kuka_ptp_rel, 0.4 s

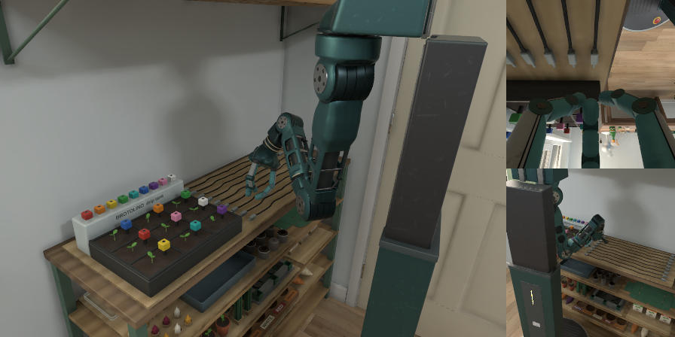R joints 46 4 129 31 -108 -161, 343 -104 955, 8 57 -82, -80 53 29, 17, tips 0 -16 152, 19 11 152, 10 -6 132. Torso joints 715. Base. Camera -101 779 1476, 41 -82 -41, -89 -46 3

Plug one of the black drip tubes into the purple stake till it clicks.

PTP_REL {A1 0.01, A2 0.53, A3 0.59, A4 0.21, A5 -0.97, A6 0.61}
GRIP(16.0)
SET_torso({t1 -33.2})
